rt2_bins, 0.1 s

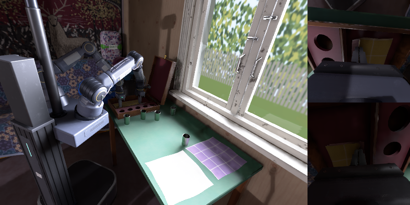R 591 -209 35, 0 0 -100, -60 -80 0, 2. L 445 -98 35, 0 0 -100, 60 80 0, 2. Base. Camera -525 -794 669, 83 33 -45, 40 -91 6

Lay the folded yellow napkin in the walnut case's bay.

0 128 127 127 128 128 128 255 127 127 127 128 128 128 255 128 128 128
